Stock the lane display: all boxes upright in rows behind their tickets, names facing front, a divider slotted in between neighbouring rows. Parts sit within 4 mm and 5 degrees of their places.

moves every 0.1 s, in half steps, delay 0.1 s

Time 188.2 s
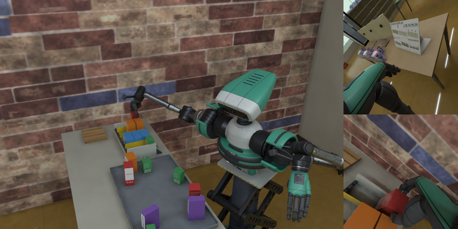C526 R436730734500600499463501593052t516513625i524580625m506580625r490543556l478542551e523714696 L608702476500600500532500595096t515512623i521394624m504394625r487393622l472396602e690692517

R499454492500494500500t499488500i500512500m500512500r500498506l500499503
R501460473500478500500t499487500i500513500m500513500r500499505l500498506
R501474453500460500500i500508500r500499503e513516500
R504484432500444500500r500500502l500500503e521528499
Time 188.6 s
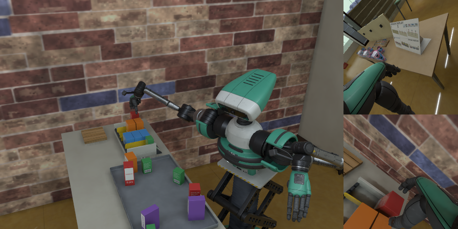C526 R436722731500600499453501588079t515500625i524594626m507594626r490541561l478540556e523714696 L608702476500600500532500595096t515512623i521394624m504394625r487393622l472396602e690692517

R504488418500432500500r500500502l501500502
R505494411500426500500r500500502
R503502410500424500500r500500502
R503508410498424499500r500500502l500500501e516526495
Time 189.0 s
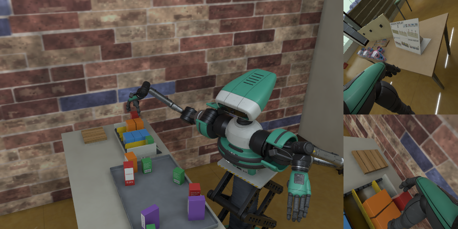C526 R437721717500600500422500563083t515498625i524596626m506596625r490541563l479539559e527718696 L608702476500600500532500595096t515512623i521394624m504394625r487393622l472396602e690691517

R503512410498424499500e510524493
R502514408497422500500r500499501e506520492
R505514408497422500500r500499501e502512494
R505516408497424500500e504500501
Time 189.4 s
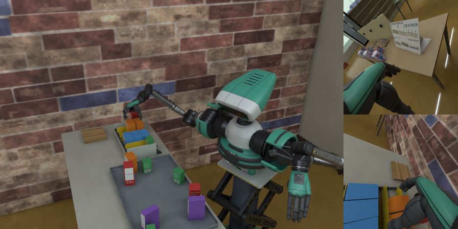C526 R437722698500600500401500514083t515498625i524596626m506596625r490541565l479539559e530722695 L608702476500600500532500595096t515512623i521394624m504394625r487393622l472396602e690691517

R505516408498424499500e501490506
R503516410498424499500
R503516410498424499500
R502514408497424500500
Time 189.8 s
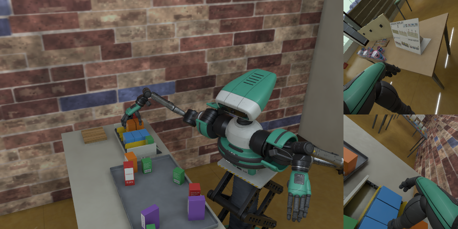C526 R438726678500600500410500455083t515498625i524596626m506596625r490540566l479539559e529720696 L608702476500600500532500595096t515512623i521394624m504394625r487393622l472396602e690691517

R502514408498424499500e462486491
R503514410498424499500
R503514410498424499500e458464496
R503514410498424499500
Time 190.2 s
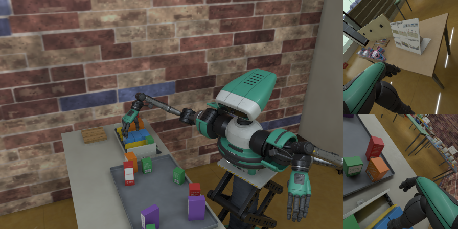C526 R439729659500600500446500416083t515498625i524596626m506596625r490540566l479539559e521716694 L608702476500600500532500595096t515512623i521394624m504394625r487393622l472396602e690691517

R503516410498424499500
R503514410498426499500
R503514410498426499500
R504514412500428500500
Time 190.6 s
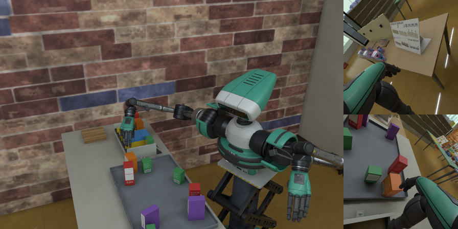C526 R439731641500600500496500400083t515498625i524596626m506596625r490540566l479539559e509705691 L608702476500600500532500595096t515512623i521394624m504394625r487393622l472396602e690691517

R502514421500434500500
R502510438498448499500
R503508457498462499500
R503504477
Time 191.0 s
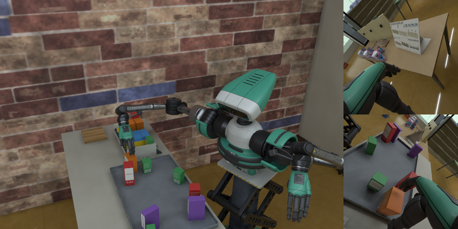C526 R439734626500600500538500407083t515498625i524596626m506596625r490540566l479539559e499693684 L608702476500600500532500595096t515512623i521394624m504394625r487393622l472396602e690691517

R500500493499494502500
R500498500
R502500501500500500500
R500504500
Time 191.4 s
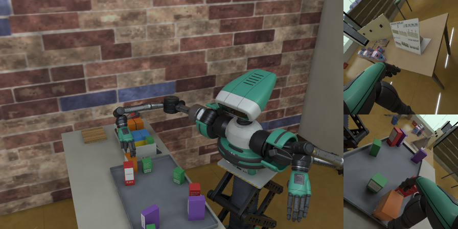C526 R440734624500600500543500410083t515498625i524596626m506596625r490540566l479539559e498692683 L608702476500600500532500595096t515512623i521394624m504394625r487393622l472396602e690691517

R500520497
R500536497
R500546497
R500542500
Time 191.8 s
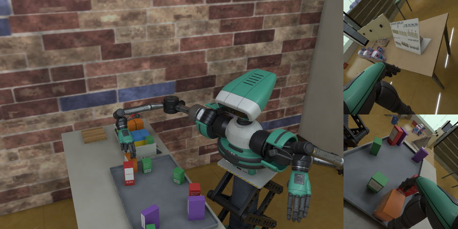C526 R440738623500600500543500410083t515498625i524596626m506596625r490540566l479539559e498692683 L608702476500600500532500595096t515512623i521394624m504394625r487393622l472396602e690691517

R500526500
hold
hold
hold
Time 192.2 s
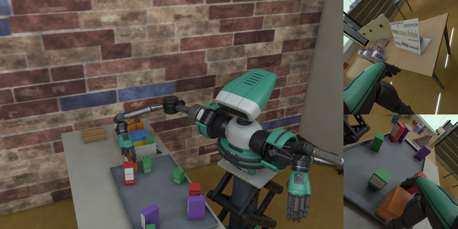C526 R439744623500600500543500410083t515498625i524596626m506596625r490540566l479539559e498692683 L608702476500600500532500595096t515512623i521394624m504394625r487393622l472396602e690691517

hold
hold
hold
R502500501
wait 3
Rt500504500i500496500m500495500
hold
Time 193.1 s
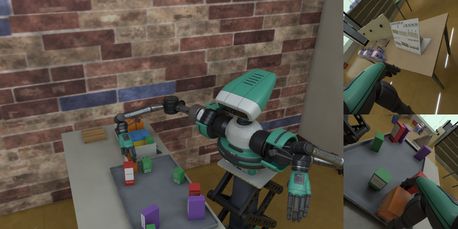C526 R440744623500600500543500410083t515498625i524596626m506595625r490540566l479539559e498692683 L608702476500600500532500595096t515512623i521394624m504394625r487393622l472396602e690691517

Ri500496500m500495500
Rt500503500i500496500m500495500
Rt500503500i500496500m500495500
Rt500503500i500496500m500495500
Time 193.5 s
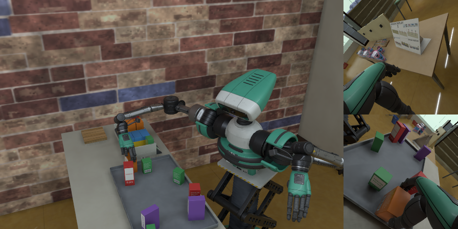C526 R440744623500600500543500410070t515503625i524589626m506588625r490540566l479539559e498692683 L608702476500600500532500595096t515512623i521394624m504394625r487393622l472396602e690691517

Rt500503500i500496500m500500499
Rt500498500i500496500m500501500
Rt500505500i500498500m500497500r500500499
Rt500512500i499495500m500493500r500500497l500500498
Rt501519500i499493500m500491499l501500497
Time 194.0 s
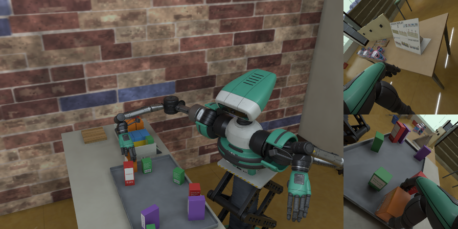C526 R440744623500600500543500410069t515503625i524587625m506588625r490540566l479539559e498692683 L608702476500600500532500595096t515512623i521394624m504394625r487393622l472396602e690691517

Ri499492500r500500497
R499486502t501518499i499491500m500490499r500500497l501501498
R500464503500502500500r500500497l500500498
R496432512500514500500t500517499r500500497l500500498
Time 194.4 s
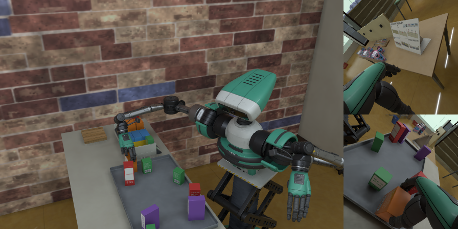C526 R440743624500600500543500410066t515506625i524587625m506587625r490540562l479540556e498692683 L608702476500600500532500595096t515512623i521394624m504394625r487393622l472396602e690691517

R493406530500534500500r500500497l500500498
R488398549500554500500e531520531
R486408562500568500500i500491500r500501498l500501498
R481428568502574501500
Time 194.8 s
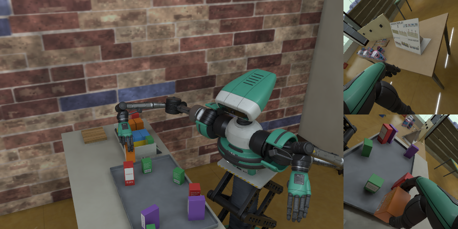C526 R438727629500600500523500403066t515505625i523587626m506586625r490540559l479540554e502695687 L608702476500600500532500595096t515512623i521394624m504394625r487393622l472396602e690692517

R479448567502574501500
R479466567500574500500r499501499l500501498
R482476567500574500500e534530518
R481480568500574500500e529526515
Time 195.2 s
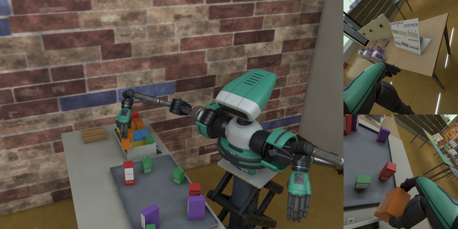C526 R434715645500600500465500406066t515505625i524586626m507586625r490541557l478541551e511702693 L608702476500600500532500595096t515512623i521394624m504394625r487393622l472396602e690691517

R482482567502574501500r500501499e528520513
R481486568502576501500e528514513
R482486567502576501500e524512511
R480488565500574500500e517506508
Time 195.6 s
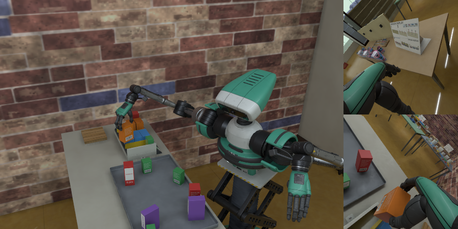C526 R431712657500600500426500432066t515505625i524586626m507586625r490542556l478542551e516705695 L608702476500600500532500595096t515512623i521394624m504394625r487393622l472396602e690692517

R482490567502574501500e515506506
R481490568502574501500
R479490567502574501500
R480490565500574500500
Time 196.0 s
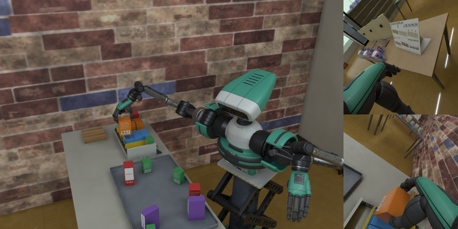C526 R427709673500600500401500485066t515505625i524586626m507586625r490542556l478542551e519705697 L608702476500600500532500595096t515512623i521394624m504394625r487393622l472396602e690692517

R480490565502574501500
R481490568502576501500e482484494
R480490565503576500500e471480488
R480492565501574498500e466478485
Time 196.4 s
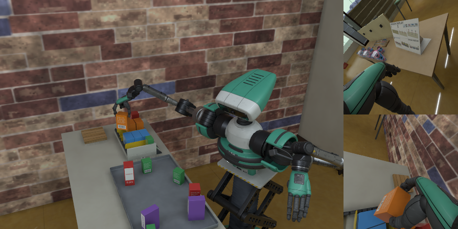C526 R423708685499600499405499531066t515505625i524586626m507586625r490542556l478542551e518703697 L608702476500600500532500595096t515512623i521394624m504394625r487393622l472396602e690692517

R480496565501574498500
R480504565500574500500
R482512564503570500500
R484514554503560500500
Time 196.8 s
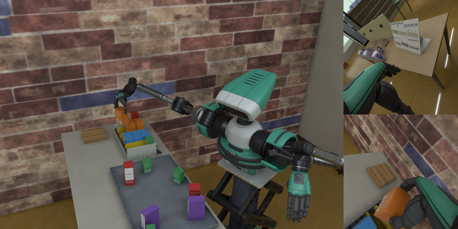C526 R419707701499600499438500579066t515505625i524586626m507586625r490542556l478542551e510696693 L608702476500600500532500595096t515512623i521394624m504394625r487393622l472396602e690691517

R488512539503546500500
R493508522501528498500
R497504510501512498500
hold
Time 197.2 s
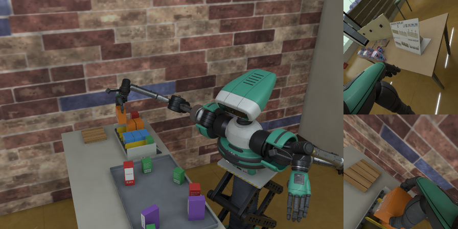C526 R417709708499600500463500593066t515505625i524586626m507586625r490542556l478542551e506693690 L608702476500600500532500595096t515512623i521394624m504394625r487393622l472396602e690691517

hold
hold
R503508500500498500500
R503520500499496502500
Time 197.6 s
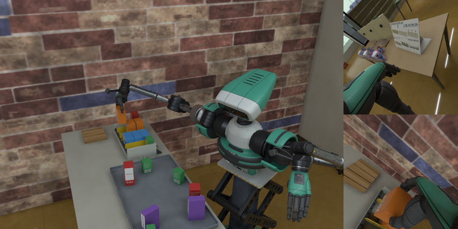C526 R417710708499600500463500593066t515505625i524586626m507586625r490542556l478542551e506693690 L608702476500600500532500595096t515512623i521394624m504394625r487393622l472396602e690691517

R504536501499496502500
R504546501
R508558503
R508564503e523520513
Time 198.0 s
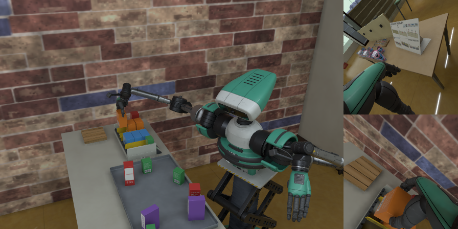C526 R418717708499600500461500592066t515505625i524586626m507586625r490542556l478542551e509696692 L608702476500600500532500595096t515512623i521394624m504394625r487393622l472396602e690691517

R508566503e522520511
R506562502t502518499m499490498r500501500e517520508
R504554501
R503546500
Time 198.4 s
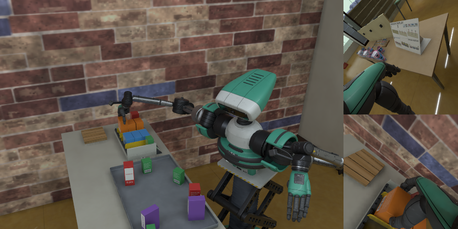C526 R419731709499600500461499592066t516505625i524586626m506586625r490543556l478542551e513699694 L608702476500600500532500595096t515512623i521394624m504394625r487393622l472396602e690691517

R501538498
R498530499
R500516500
R500504500t500518499m500491499
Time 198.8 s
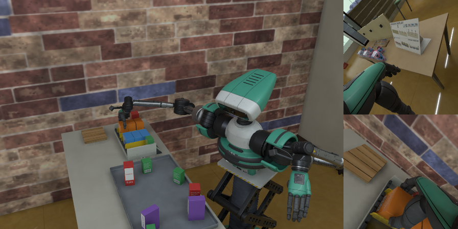C526 R419738709498600500461499592066t516505625i524586626m506586625r490543556l478542551e514701695 L608702476500600500532500595096t515512623i521394624m504394625r487393622l472396602e690691517

hold
hold
R498500503500496500500
R496496505500494500500
R498498503
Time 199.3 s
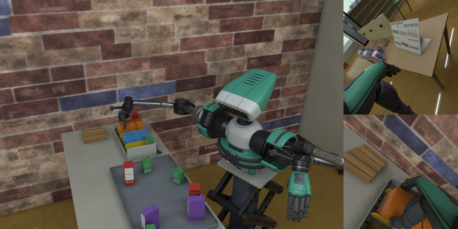C526 R419738709498600500460500592066t516505625i524586626m506586625r490543556l478542551e514701695 L608702476500600500532500595096t515512623i521394624m504394625r487393622l472396602e690691517

R499502502
R500504500
hold
Rt499518500
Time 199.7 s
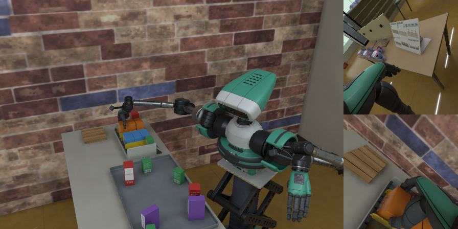C526 R419738709498600500459500591066t516505625i524587626m506586625r490543556l478542551e514701695 L608702476500600500532500595096t515512623i521394624m504394625r487393622l472396602e690691517

hold
Rt499513500i500494500m500493499
Rt500505500i500498500m500498500
R500502500t501500500i500501500m500501500
R500500500t500499500i500501500m500501500
R500498500t500498500i500502500m500501500
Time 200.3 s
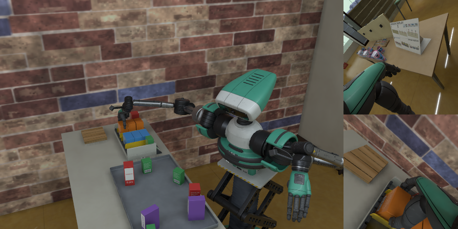C526 R419738709498600500459500591069t516504625i524588625m506588625r490543556l478542551e514701695 L608702476500600500532500595096t515512623i521394624m504394625r487393622l472396602e690691517

R500488500t500498500i500502500m500502500
R500478500t500498500
R501462496500496500500t500499500m500503500r500499501l500499501
R501454488500492500500i500501500r500498504
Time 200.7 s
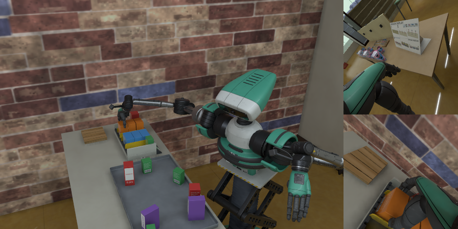C526 R419734709498600500458500591073t516502625i524590626m506590625r490543556l478541551e514700695 L608702476500600500532500595096t515512623i521394624m504394625r487393622l472396602e690691517

R503462467500476500500l500499504
R505476441500456500500r500499507
R510484414500438500500l501499506e529522512
R512486398503428500500r500500504e527522511
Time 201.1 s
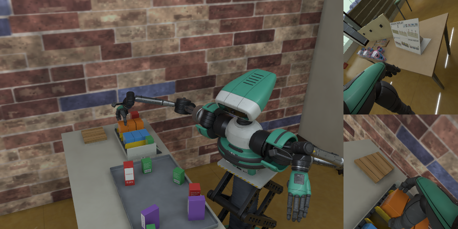C526 R419728698498600500435499576074t516502625i524591626m506591625r490540563l478540556e518702697 L608702476500600500532500595096t515512623i521394624m504394625r487393622l472396602e690691517

R515490388500422500500t499501500r500500502l501499504e526518509
R516498384501420498500e520512507
R517500382500420500500r500500501e515514504
R518502381500420500500e507512500
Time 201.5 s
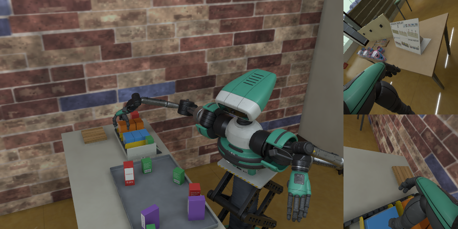C526 R422727675498600501405498531074t515502625i524591626m506591625r490540566l479539559e522705698 L608702476500600500532500595096t515512623i521394624m504394625r487393622l472396602e690692517

R520498377498420499500e498502499
R523500374498420499500e488494496
R526500369498420499500e479494491
R527500365498420499500e468490486
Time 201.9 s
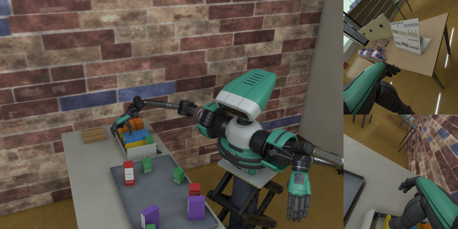C526 R427727650499600501403499476074t515502625i524591626m506591625r490541566l479539560e520704697 L608702476500600500532500595096t515512623i521394624m504394625r487393622l472396602e690692517

R528498363498420499500e459482481
R532500361500422500500e453476477
R535500361500424500500e446468472
R536500359498426499500e439464461
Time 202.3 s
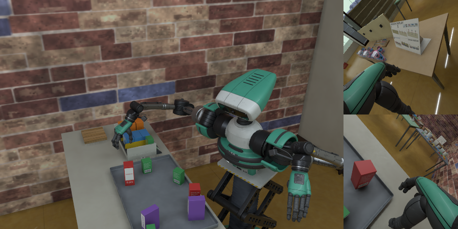C526 R433726622498600501430499428074t515502625i524591626m506591625r490541566l479539560e510700693 L608702476500600500532500595096t515512623i521394624m504394625r487393622l472396602e690691517

R538502361500430497500
R537498362498432499500
R541502363498436499500
R544500363498438499500
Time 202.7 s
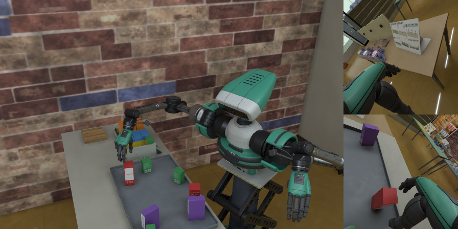C526 R439727597499600501466500406074t515502625i524591626m506591625r490541566l479539560e500693685 L608702476500600500532500595096t515512623i521394624m504394625r487393622l472396602e690691517

R546500364498442499500
R546502364498444499500
R548502363498448499500e449454388
R551504363500450500500
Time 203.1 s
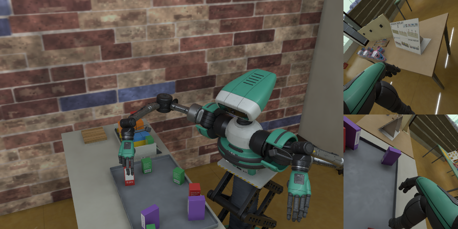C526 R450727566500600500511500401074t515502625i524591626m506591625r490541566l479539560e485680663 L608702476500600500532500595096t515512623i521394624m504394625r487393622l472396602e690691517

R552502366500454500500
R556504367498456499500
R556502367498460499500e485490368
R558504368498464499500e496496364
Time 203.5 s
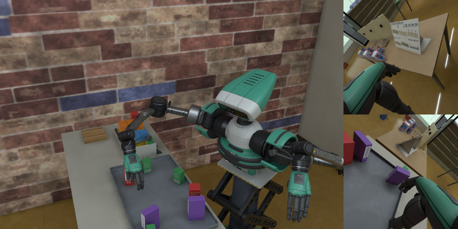C526 R460727539500600500541500409074t515502625i524591626m506591625r490541566l479539560e479677637 L608702476500600500532500595096t515512623i521394624m504394625r487393622l472396602e690691517

R558504371500466500500e508504363
R557504382500470500500e518510373
R546502407499478502500e522508399
R534502435497486500500e519508432
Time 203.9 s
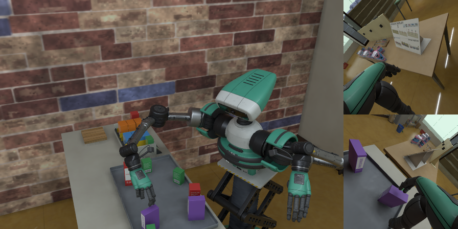C526 R470728518500600501558501419074t515502625i524591626m506591625r490541566l479539560e481677616 L608702476500600500532500595096t515512623i521394624m504394625r487393622l472396602e690691517

R518500466
hold
hold
hold
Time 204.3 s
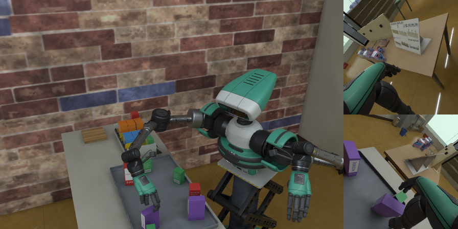C526 R474728511500600500562500421074t515502625i524591626m506591625r490541566l479539560e483678606 L608702476500600500532500595096t515512623i521394624m504394625r487393622l472396602e690691517

R498520499502500501500t500501500i500498500m500497500
R500540497t500507500i500492500m500492500
R500548497t500511500i500489500m500488500
R498540499t500510500i500489500m500488500
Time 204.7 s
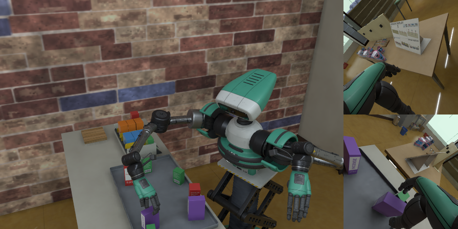C526 R473735511500600501562501421060t515508625i524583626m506584625r490541566l479539560e483681606 L608702476500600500532500595096t515512623i521394624m504394625r487393622l472396602e690691517

R500524500t500509500i500495500m500495500
Rt500503500i500496500m500496500
Rt500503500
Rt500500499
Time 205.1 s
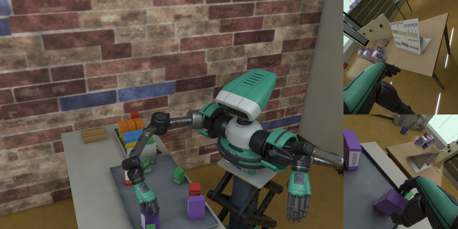C526 R473738511500600501562501421045t515516625i524576626m506576625r490541566l479539560e483683606 L608702476500600500532500595096t515512623i521394624m504394625r487393622l472396602e690691517

Rt500501500i500498500m500498500
Rt500505500i500494500m500495500
Rm500495500
Rt500505500i500494500m500495500
Rt500505500i500494500m500495500
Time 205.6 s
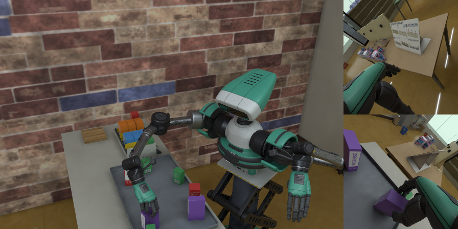C526 R473738511500600501562501421037t515520625i524571626m506572625r490541566l479539560e483683606 L608702476500600500532500595096t515512623i521394624m504394625r487393622l472396602e690691517

Rt500504500i500494500m500495500
Rt500505500i500494500m500495500
Rt500500499i500499500m500494500
Rt500507499i499496499m500498499
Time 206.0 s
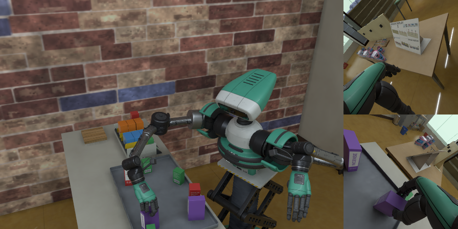C526 R473738511500600501562501421028t515523625i524566626m506566626r490541566l479539560e483683606 L608702476500600500532500595096t515512623i521394624m504394625r487393622l472396602e690691517

Rt501515497i499494498m500496498r500500497l500500498
R499496502t502521495i499491497m500494496
R497480508500502500500t502518495r500500497l501500497
R489464517500504500500t502518495i498489497m499491497r500500497
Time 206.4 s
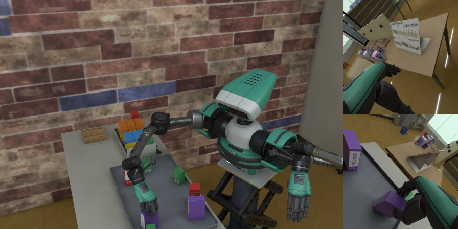C526 R473738511500600501562501421026t515525624i524566626m507566625r490541563l479539558e483682606 L608702476500600500532500595096t515512623i521394624m504394625r487393622l472396602e690691517

R475454543500510500500r500500497l501501497e488472549
R460452573500516500500r500500497e484466578
R447448596500524500500e483468602
R445444606500528500500r500501497l500500498e490470613
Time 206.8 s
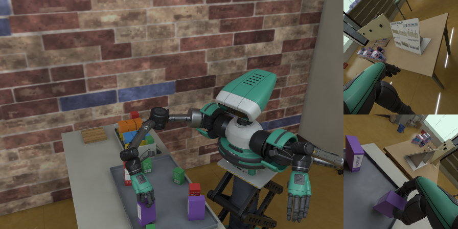C526 R469730519500600501556501417026t515525624i524565626m506566625r490540560l479540555e481678615 L608702475500600500532500595096t515512623i521394624m504394625r487393622l472396602e690692517

R445446612500532500500
R447440613500534500500
R449442614501538498500t501518495r499501498l500501498
R453442615501540498500e520492603
